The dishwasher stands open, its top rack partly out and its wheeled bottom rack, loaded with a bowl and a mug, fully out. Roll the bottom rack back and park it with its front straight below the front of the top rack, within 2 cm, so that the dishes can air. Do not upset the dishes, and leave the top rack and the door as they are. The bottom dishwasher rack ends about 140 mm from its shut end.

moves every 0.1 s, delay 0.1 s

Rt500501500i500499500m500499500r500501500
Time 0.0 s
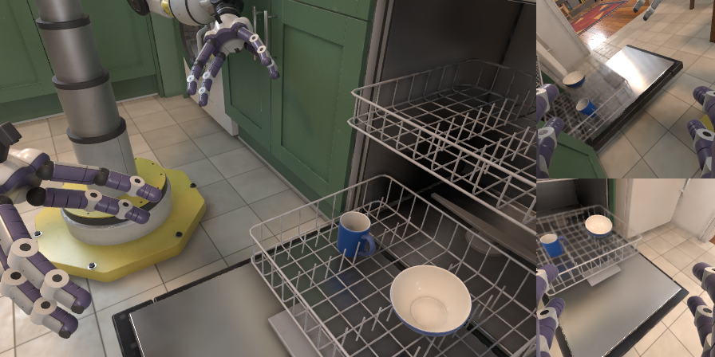C536 R442603347584552486489491401202t529383735i529616735m471616735r471384735e301564454 L475598504510545411409539510202t529617735i529383734m471383734r471617734e377567655

R502502500501501501500t500512500i500488500m500488500r500512500e501501499
R504505500503503502500e501502496
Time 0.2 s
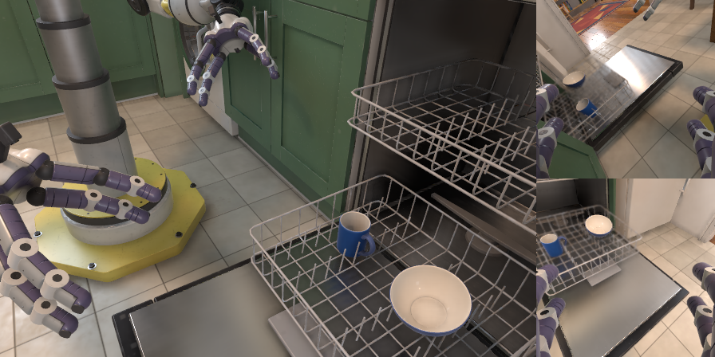C536 R442603347584552486489491401202t529385735i529615735m471615735r471385735e301564454 L475598504510545411409539510202t529617735i529383734m471383734r471617734e377567655

R510510500506505504500t500510499i500489499m500489499r500511499e501503490
R516517501508506505500t500506499i500490499m500490499r500510499e502505483
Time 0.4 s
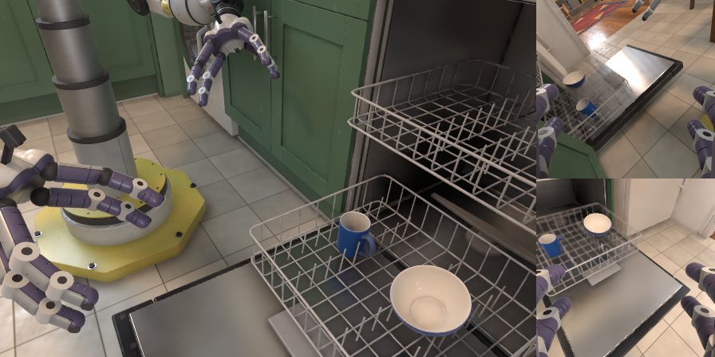C536 R443605347583554485486494401184t529395735i529605735m471605735r471395735e301565453 L475598504510545412409539510202t529617735i529383734m471383734r471617734e377567655

R521523502509507506500t500505500i500489500m500489500r500511500e512509485
R524528503509508507500t500506500i500488500m500488500r500512500e517512484
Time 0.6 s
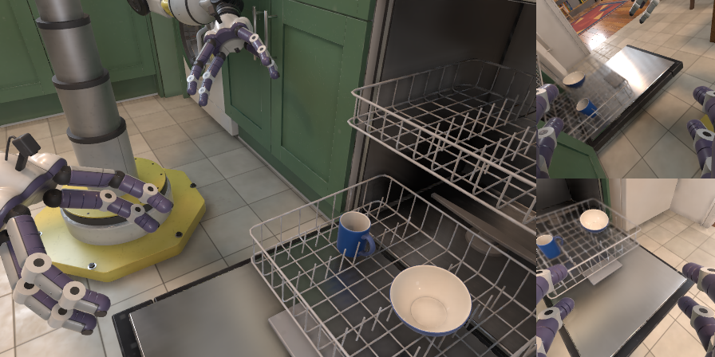C536 R447609347580558485482500402174t529399734i529598734m471598734r471402734e302566450 L475598504510546412409539510202t529617735i529383734m471383734r471617734e377566655

R526529502509508507500t500508500i500487500m500487500r500512500e525514488
R526531501509508507500t500508500i500488500m500488500r500512500e536516496
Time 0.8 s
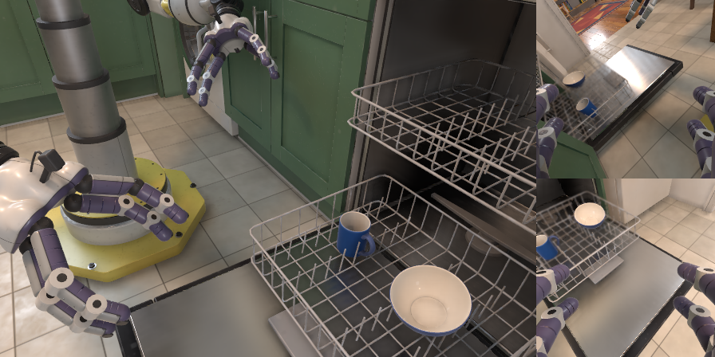C536 R452615348576563484475505403162t529403734i529591734m471591734r471409735e305568447 L475598504510546412409539510202t529617735i529383734m471383734r471617734e377567655

R526529501509508507500t500508500i500488500m500488500r500512500e543516501
R526530502509508507500t500508500i500488500m500488500r500512500e536514492
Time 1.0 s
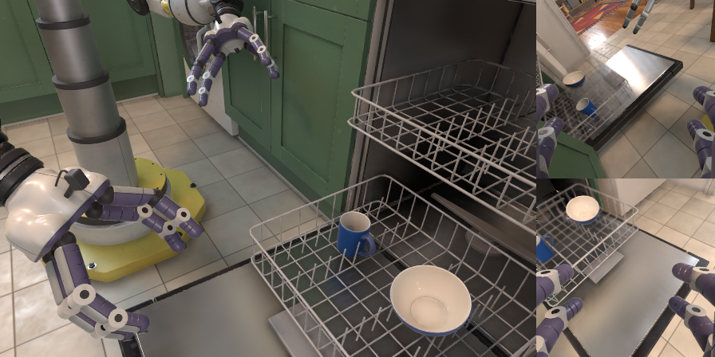C536 R457622348573567485470511405149t529409734i529583734m471583734r471417734e312571445 L475598504510546412409539510202t529617735i529383734m471383734r471617734e377567655

R526530502509508508500t500509500i500488500m500488500r500512500e532512487
R525530501509508508500t500510500i500488500m500488500r500512500
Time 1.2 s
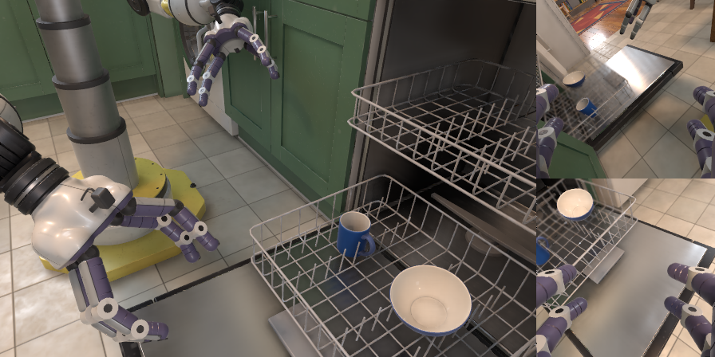C536 R463629348569571485463516408136t529414734i529575734m471575734r471424734e320574444 L475598504510546412409539510202t529617735i529383734m471383734r471617734e377567655

R527529502509508507500t500510500i500488500m500488500r500512500
R526530501509508507500t500510500i500488500m500488500r500512500
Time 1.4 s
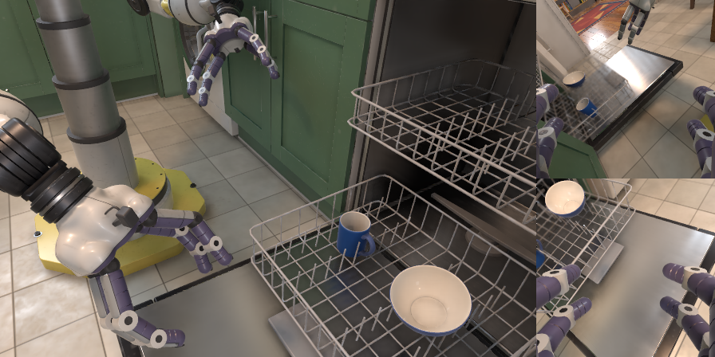C536 R468635348564576487458521412122t529421734i529568734m471568734r471432734e327577442 L475598504510546412409539510202t529617735i529383734m471383734r471617734e377567655

R526530501509508507500t500510500i500488500m500488500r500512500
R526530501509508508500t500511500i500488500m500488500r500512500
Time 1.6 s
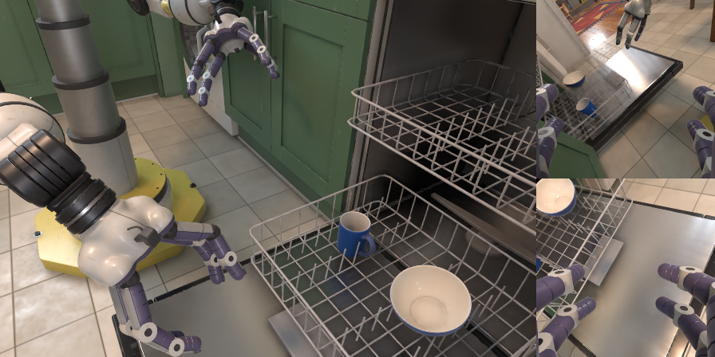C536 R473642348560579489451525416108t529427734i529561734m471561734r471439734e337579441 L475598504510546412409539510202t529617735i529383734m471383734r471617734e377567655

R526529502508508508500t500512500i500488500m500488500r500512500
R526530501508508508500t500512500i500488500m500488500r500512500
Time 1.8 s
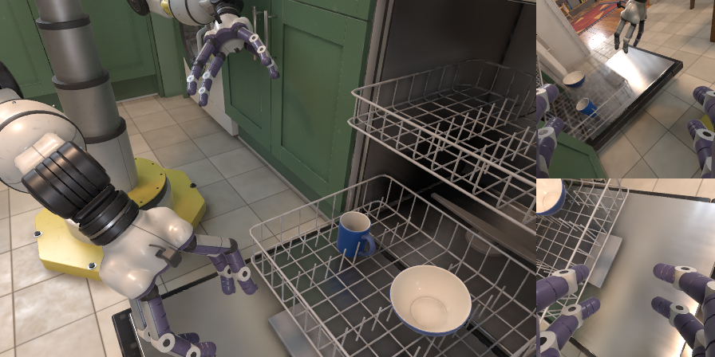C536 R479649349556583491446529421093t529434734i529553734m471553734r471446734e347580440 L475598504510546412409539510202t529617735i529383734m471383734r471617734e377567655

R526530502508508507500t500512500i500488500m500488500r500512500
R526530501509508507500t500512500i500488500m500488500r500512500
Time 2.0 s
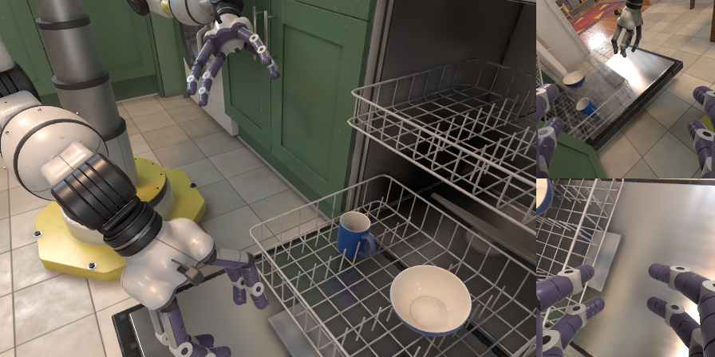C536 R484655349551586494440531426078t529442734i529546734m471546734r471454735e356580439 L475598504510546412409539510202t529617735i529383734m471383734r471617734e377567655

R525528502509508507500t500512500i500488500m500488500r500512500
R524525502508508507500t500512500i500488500m500488500r500512500
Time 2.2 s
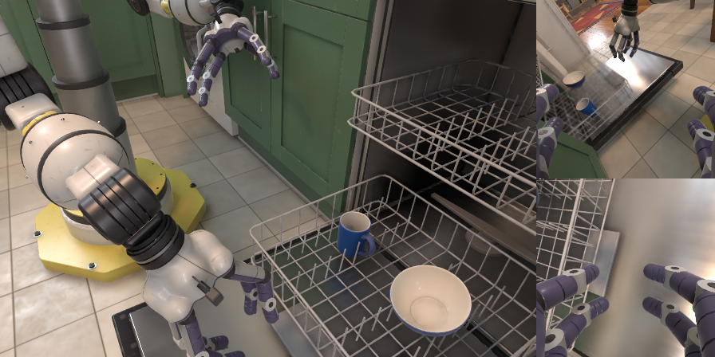C536 R490662350547588498435533432063t529450734i529538735m471538735r471461735e366580437 L475598504510546412409539510202t529617735i529383734m471383734r471617734e377567655

R521521502508508507500t500512500i500495500m500495500r500505500
R517516502508508507500t500512500i500496500m500496500r500505500
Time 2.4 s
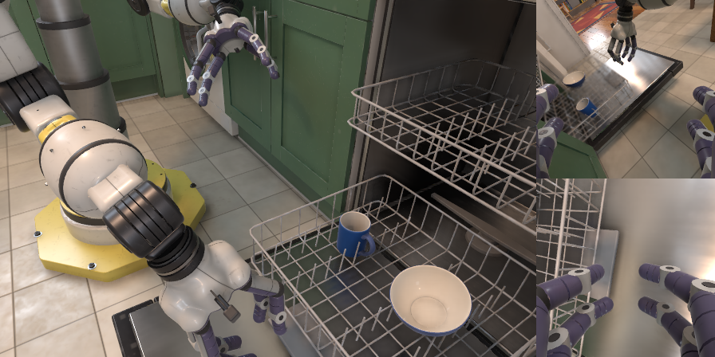C536 R494668350543590502429535438048t529458734i529531735m471531735r471468735e374580434 L475598504510546412409539510202t529617735i529383734m471383734r471617734e377567655

R512510502506506506500t500512500i500498500m500498500
R508507502504504504500t500502499i500493498m500493498r500507498
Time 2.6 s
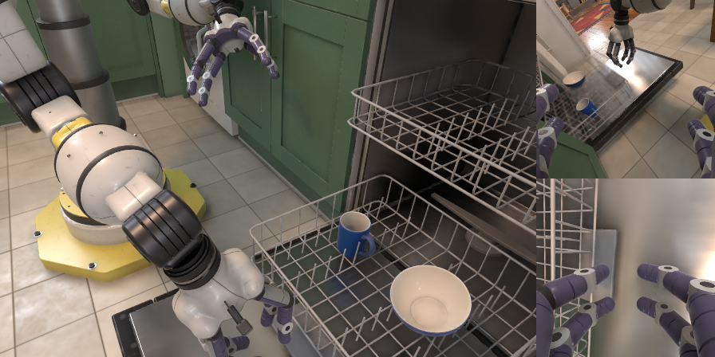C536 R497671351539592505424535445039t529466734i529530735m471530735r471470735e382579431 L475598504510546412409539510202t529617735i529383734m471383734r471617734e377567655

R504503501502502502500t500509496i500482494m500482494r500518494
R501501501500501501500t500504499i500495499m500495499r500506499
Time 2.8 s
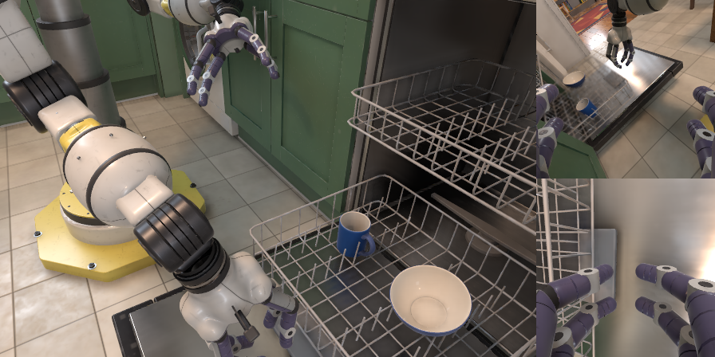C536 R499672351537593507422535448032t529469734i529526733m471526733r471474733e386578430 L475598504510546412409539510202t529617735i529383734m471383734r471617734e377567655

Rt500511498i500490497m500490497r500510497
Rt500498503i500511504m500511504r500489504
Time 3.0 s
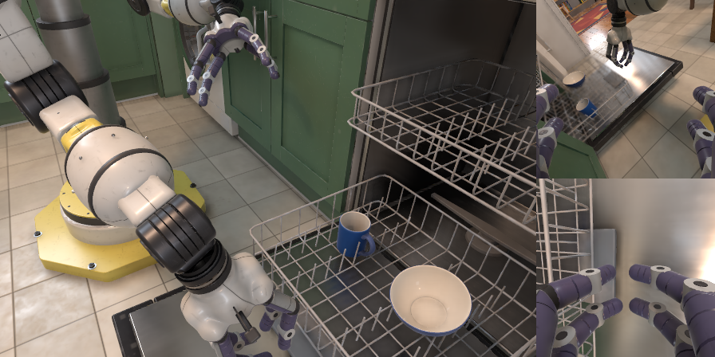C536 R499672351536593506422534448019t529474732i529519731m471519731r471482732e387578429 L475598504510545411409539510202t529617735i529383734m471383734r471617734e377567655

Rt500496502
R502500500
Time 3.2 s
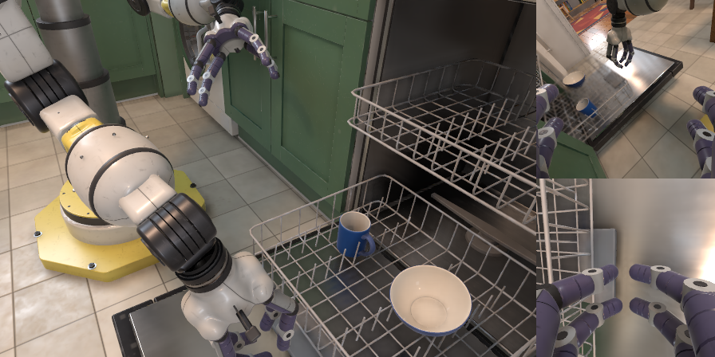C536 R499672351536593506422534448021t529475733i529522733m471522733r471479733e387578430 L475598504510545411409539510202t529617735i529383734m471383734r471617734e377567655

R504499501
R507499502i500501500m500501500
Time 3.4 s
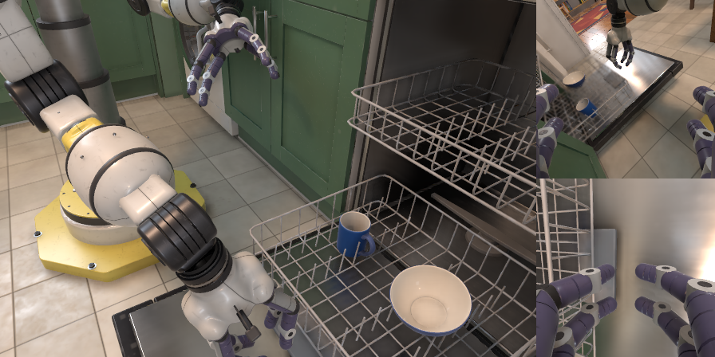C536 R499672351536593506422534448030t529472734i529528735m471528735r471473735e387578430 L475598504510545411409539510202t529617735i529383734m471383734r471617734e377567655

R510499504
R512499506
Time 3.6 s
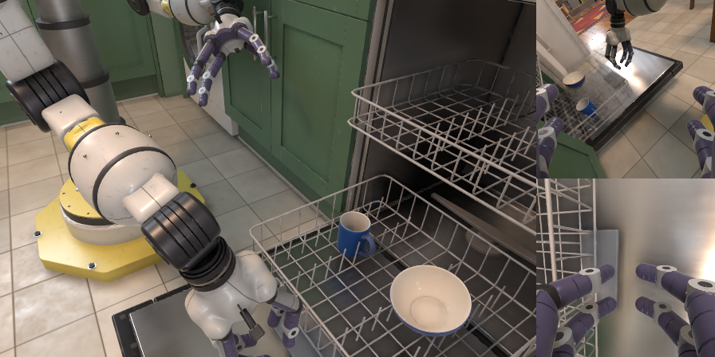C536 R501672352536593506422534448031t529472734i529528735m471528735r471472735e388577430 L475598504510545412409539510202t529617735i529383734m471383734r471617734e377567655

R514498506
R515498506500500499500
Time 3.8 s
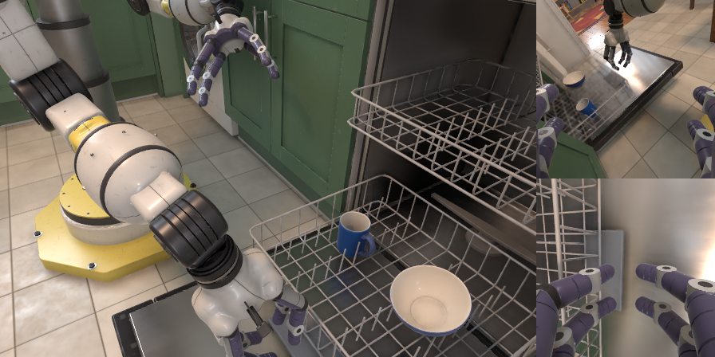C536 R504672354536593506422534448031t529472734i529528735m471528735r471472735e390577430 L475598504510545412409539510202t529617735i529383734m471383734r471617734e377567655

R515498506
R515500509499500499500e505498501
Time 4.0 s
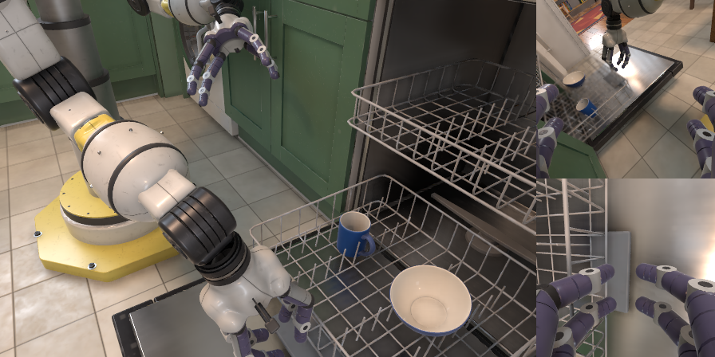C536 R508671355537593507422535448031t529472734i529528735m471528735r471473735e392576430 L475598504510546412409539510202t529617735i529383734m471383734r471617734e377567655

R518500511
R522500514r500498500
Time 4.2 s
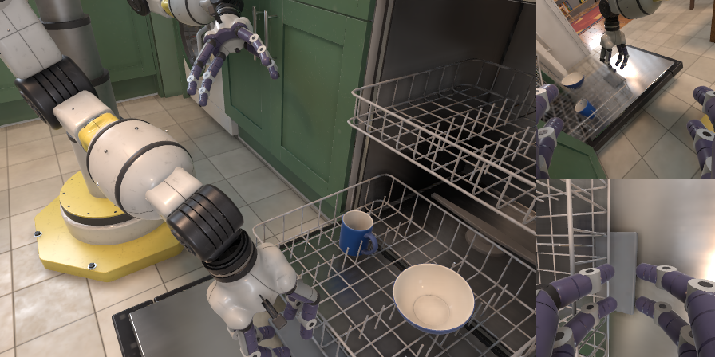C536 R511671357537593506422535447031t529472734i529528735m471528735r471473735e394576430 L475598504510545412409539510202t529617735i529383734m471383734r471617734e377567655

R525499515499500499500
R528499517r500497500
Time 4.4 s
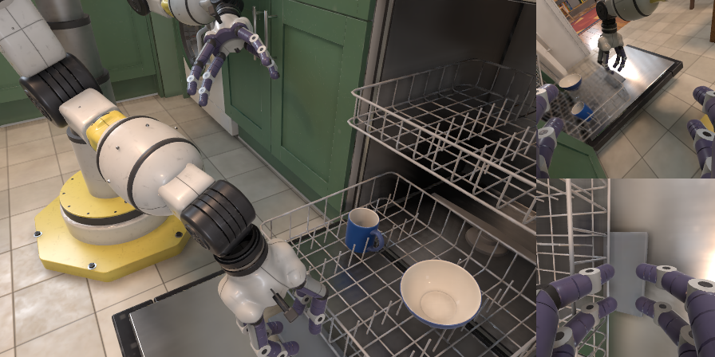C536 R516671360538592506423535447031t529472734i529528735m471528735r471473734e397574431 L475598504510546412409539510202t529617735i529383734m471383734r471617734e377567655

R531500519499500498500
R534500521
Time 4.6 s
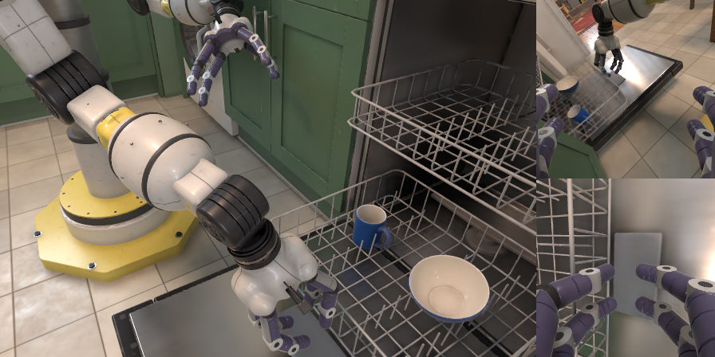C536 R521671363538592506423535447031t529472734i529528735m471528735r471473734e398574432 L475598504510546412409539510202t529617735i529383734m471383734r471617734e377567655

R534499522r500497501
R533499521499500499500
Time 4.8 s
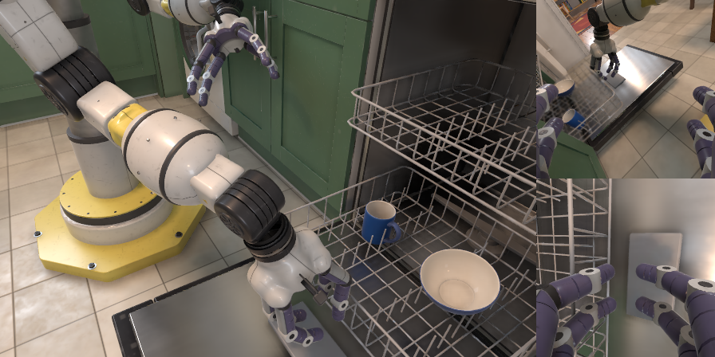C536 R528671367539592506423536447031t529472734i529528735m471528735r471472734e402572433 L475598504510546412409539510202t529617735i529383734m471383734r471617734e377567655

R533499521499500498500
R532499520
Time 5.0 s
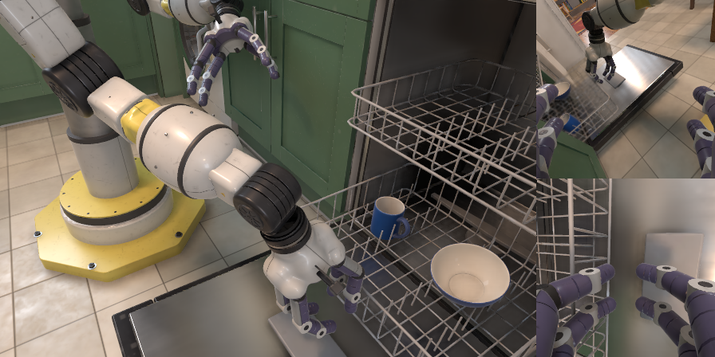C536 R535671371539592505423536447031t529472734i529528735m471528735r471471735e407570433 L475598504510546412409539510202t529617735i529383734m471383734r471617734e377567655

R532499520499500498500
R532499520
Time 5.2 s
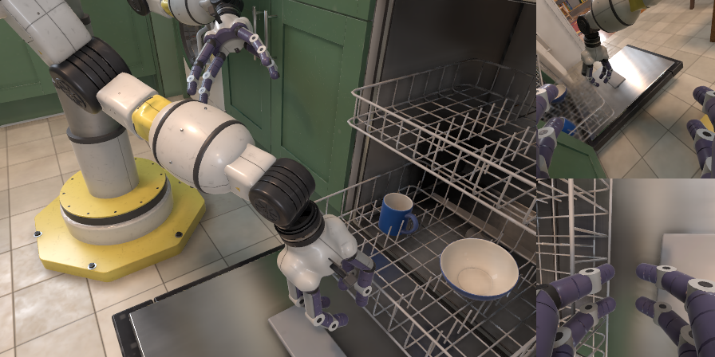C536 R542671375540591505424536447031t529472734i529528735m471528735r471472735e411568434 L475598504510546412409539510202t529617735i529383734m471383734r471617734e377567655

R530500519
R527499516500500498500
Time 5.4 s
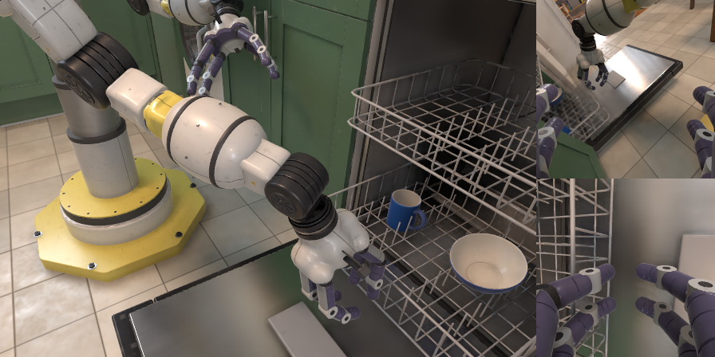C536 R549671380541591505424537446031t529472734i529528735m471528735r471472735e415566434 L475598504510546412409539510202t529617735i529383734m471383734r471617734e377567655

R524499514
R521499513499500498500r500499500
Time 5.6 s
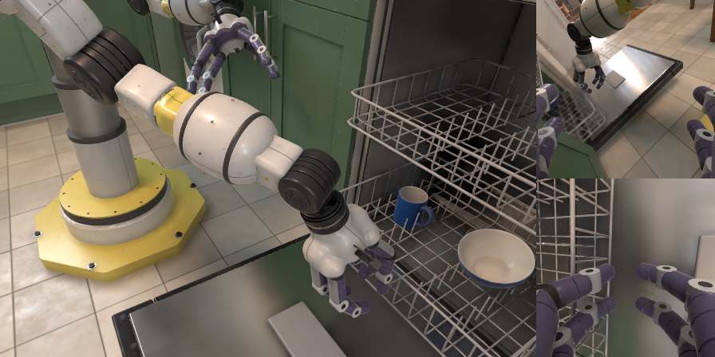C536 R554671383541591505424537446031t529472734i529528735m471528735r471471735e419564434 L475598504510546412409539510202t529617735i529383734m471383734r471617734e377567655

R519500512r500499500
R516500511r500500499
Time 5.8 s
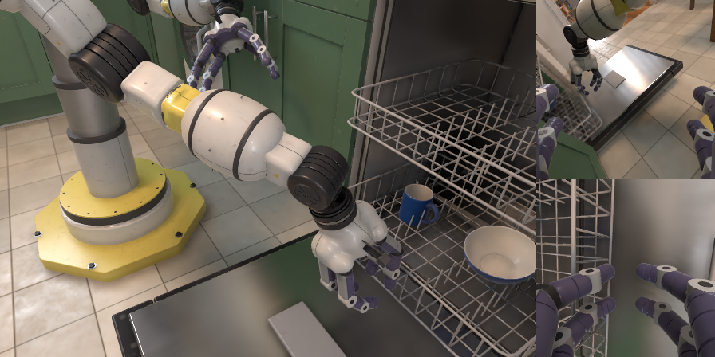C536 R559671386542591504425537446031t529472734i529528735m471528735r471471735e422562434 L475598504510546412409539510202t529617735i529383734m471383734r471617734e377567655

R515500509r500500499
R512499507500500499500r500501500
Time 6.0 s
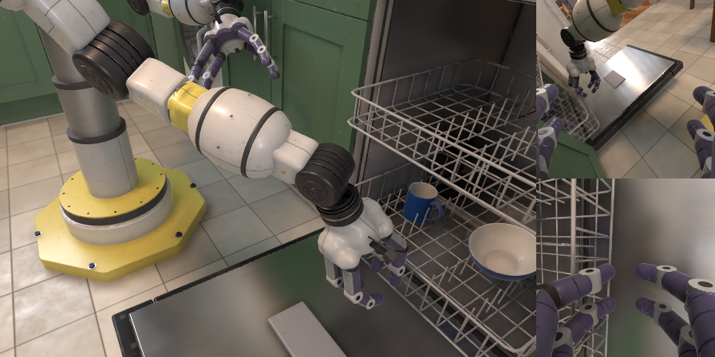C536 R562671388542591504425537446031t529472734i529528735m471528735r471471734e425561433 L475598504510546412409539510202t529617735i529383734m471383734r471617734e377567655

R510499506
R506500504500500499500
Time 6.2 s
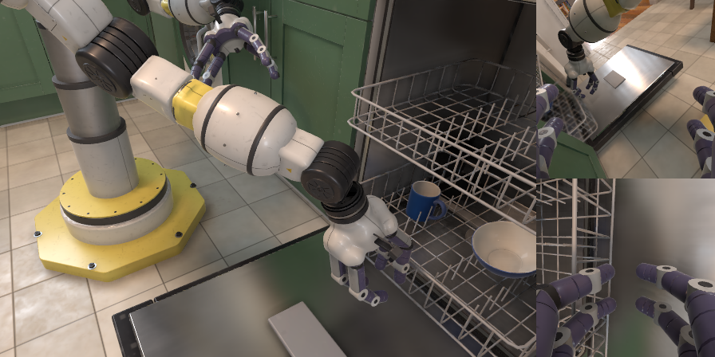C536 R565671389543590504425538446031t529472734i529528735m471528735r471472734e427559433 L475598504510546412409539510202t529617735i529383734m471383734r471617734e377567655

R505500503
R503500502
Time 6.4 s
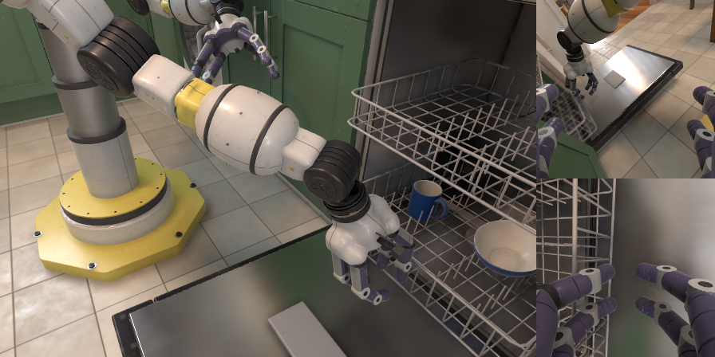C536 R566671390543590504425538446031t529472734i529528735m471528735r471472734e428559433 L475598504510546412409539510202t529617735i529383734m471383734r471617734e377567655

hold
Rr500499500
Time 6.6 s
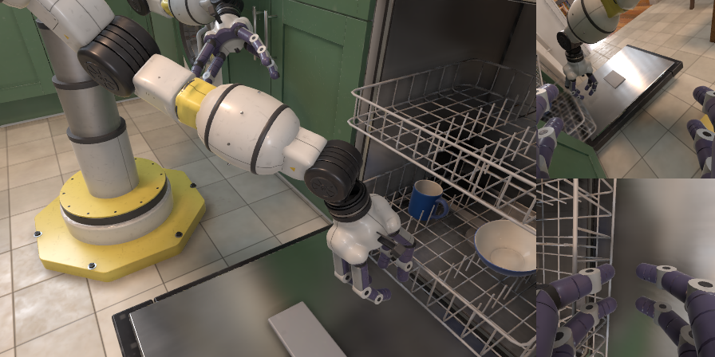C536 R567671390543590504425538446031t529472734i529528735m471528735r471473734e428559433 L475598504510545412409539510202t529617735i529383734m471383734r471617734e377567655

hold
Rt500499500i500501500m500501500r500497500
R496499497t500487500i500513500m500513500r500483500
R489499493t500475500i500525500m500525500r500467500
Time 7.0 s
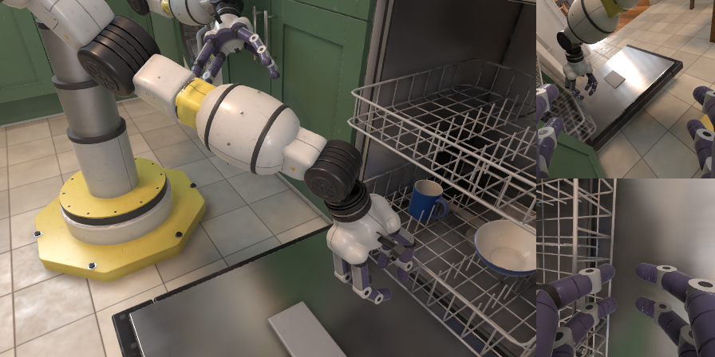C536 R567671390543590504425538446031t529471734i529528735m471528735r471472734e428559433 L475598504510545411409539510202t529617735i529383734m471383734r471617734e377567655

R478497486t500467500i500534500m500534500r500454498e480513503
R466495479r500459497e469519502
